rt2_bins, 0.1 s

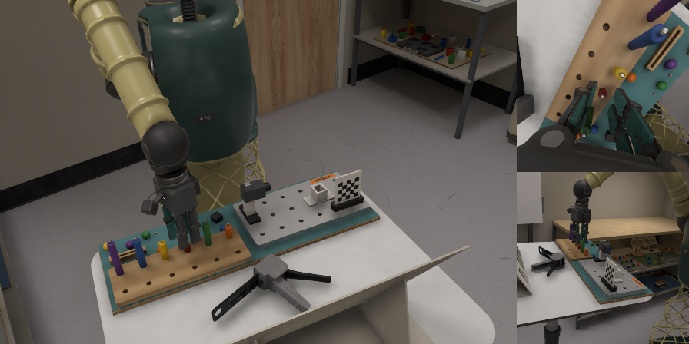R 740 -92 79, 0 0 -100, -88 -47 0, 30. Camera 1524 -30 785, -80 11 -59, 18 98 -6

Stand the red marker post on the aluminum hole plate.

0 128 128 128 128 128 128 186
